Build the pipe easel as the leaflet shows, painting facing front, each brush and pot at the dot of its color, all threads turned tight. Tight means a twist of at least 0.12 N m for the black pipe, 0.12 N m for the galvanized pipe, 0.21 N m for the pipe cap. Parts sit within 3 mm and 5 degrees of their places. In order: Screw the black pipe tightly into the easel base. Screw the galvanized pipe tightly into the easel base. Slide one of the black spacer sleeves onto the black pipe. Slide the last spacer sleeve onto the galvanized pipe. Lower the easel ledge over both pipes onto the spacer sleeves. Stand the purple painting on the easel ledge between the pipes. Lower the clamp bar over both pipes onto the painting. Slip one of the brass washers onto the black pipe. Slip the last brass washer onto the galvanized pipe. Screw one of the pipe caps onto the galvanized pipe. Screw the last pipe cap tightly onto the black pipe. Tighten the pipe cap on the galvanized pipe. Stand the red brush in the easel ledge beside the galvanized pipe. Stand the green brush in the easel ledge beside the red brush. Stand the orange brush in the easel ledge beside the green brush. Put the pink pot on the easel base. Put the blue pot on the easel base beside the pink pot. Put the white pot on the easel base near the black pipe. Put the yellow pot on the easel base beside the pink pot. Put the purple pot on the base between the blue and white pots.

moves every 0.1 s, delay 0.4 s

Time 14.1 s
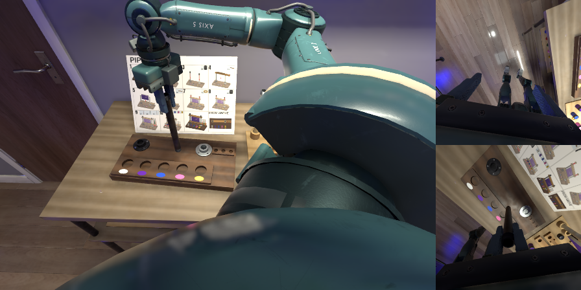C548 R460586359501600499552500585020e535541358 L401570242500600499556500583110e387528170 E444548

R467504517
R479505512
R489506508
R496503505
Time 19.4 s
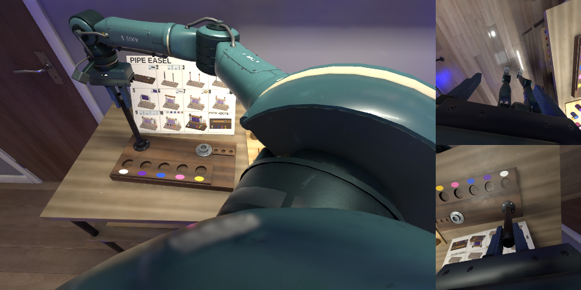C548 R425597374500600501402500518020e498546353 L401570242501600499556500583110e387528170 E444548

R500500499499554499500
R500500500499550499500
R500500500499531500500
R500500499499511500500
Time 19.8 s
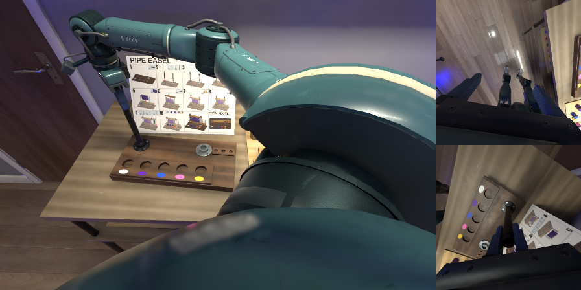C548 R425597374500600501446499584020e497547353 L401570242501600499556500583110e387528170 E444548

hold
R500500500499500500500
R500500500499500500512
hold
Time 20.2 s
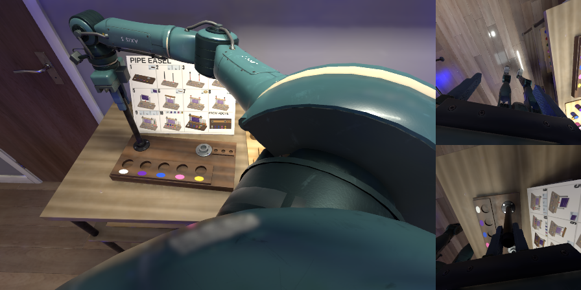C548 R425597374501600501502499600020e497548353 L401570242501600499556500583110e387528170 E444548

hold
hold
hold
hold
R500500500500477500500
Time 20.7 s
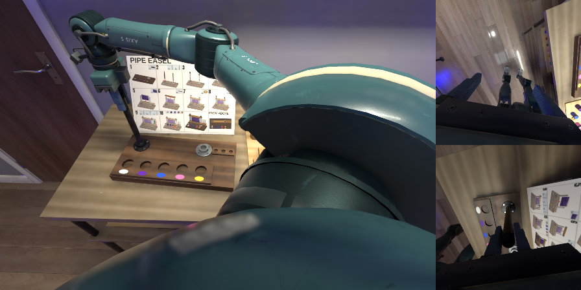C548 R425597374501600500502500600029e497548353 L401570242501600499556500583110e387528170 E444548

R500500500500453500500
R500500499500446500500
R500500499500445500500
R500500500500445501500
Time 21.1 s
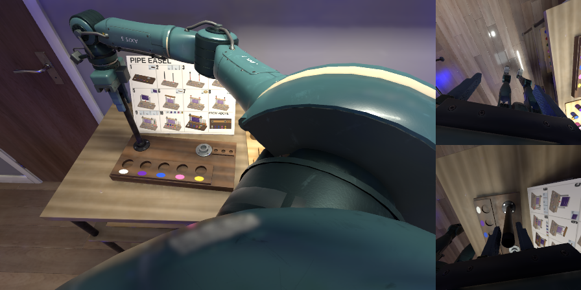C548 R425597374501600500497500600032e497548353 L401570242501600499556500583110e387528170 E444548

R500500500500444501500
R501500500500444501500
R500500500500445500500
R500501500501446500500
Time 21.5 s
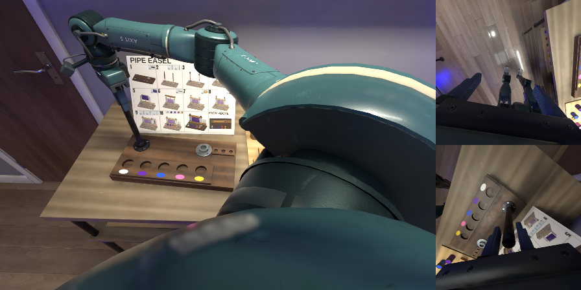C548 R425597374501600500425501566032e497547353 L401570242501600499556500583110e387528170 E444548

R500500500500445501500
R501500500500445501500
R500500500500445501500
R500500500500446500500
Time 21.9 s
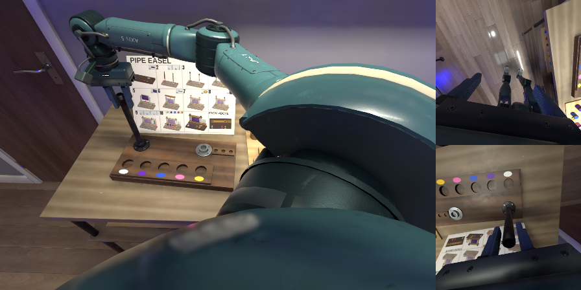C548 R425597374500600501401501488032e497547353 L401570242501600499556500583110e387528170 E444548

R500500500500445500500
R500500500500445500500
R500500501500444501500
R500500501500444501500
